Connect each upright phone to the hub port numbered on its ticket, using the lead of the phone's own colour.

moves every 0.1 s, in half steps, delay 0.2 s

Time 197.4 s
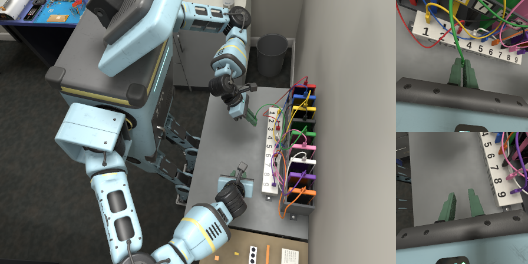C561 R497739320513580559598500479026e434664242 L520738382554581477479487403006e509688469

R462512412463500509500 L549532510510500498500e502498498
R470508433473500508500 L550528494e503500493
R485504468486500503500 L551518488e504498491
L549508488e506494491
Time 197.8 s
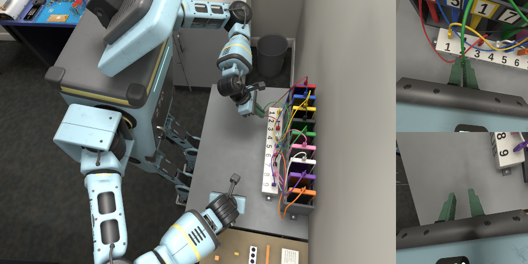C561 R489741301508593536598500479026e426660240 L530744388556582489479500402006e509687469

L545502491
L537500492
L529500494
L518500496
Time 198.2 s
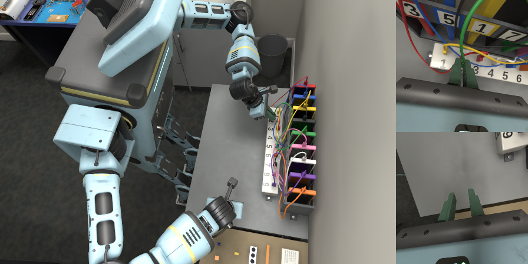C561 R488741299507594533598500479026e426660240 L539746386556582488479500402006e510686468

L508504498
L502508500
L500510500
L498508502
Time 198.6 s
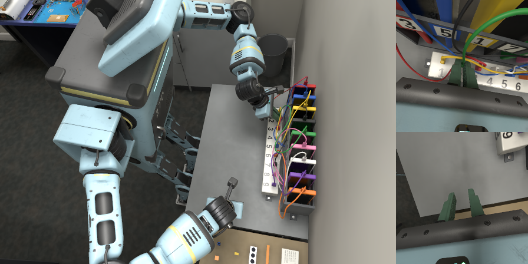C561 R488741299507594533598500479026e426660240 L543746385556582488479500402006e511685467

hold
hold
hold
hold
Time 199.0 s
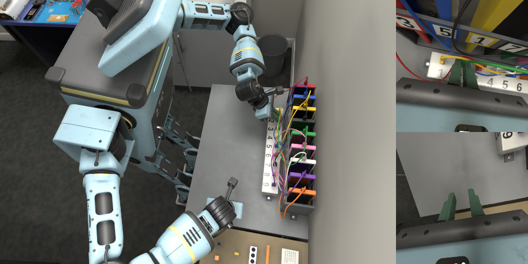C561 R488741299507594533598500479026e426660240 L544747385556582488479500402006e510686467

L498512502
L498518502
L498522502
L498526502
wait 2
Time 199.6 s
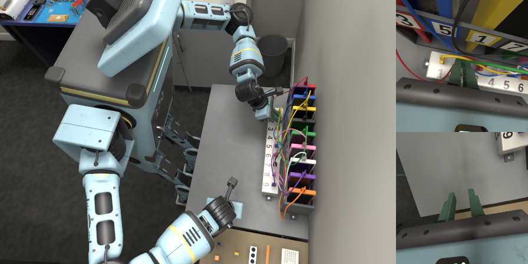C561 R488741299507594533598500479026e426660240 L544748385557581488479500402006e510687467

hold
hold
L498512502
L498504502501500504511
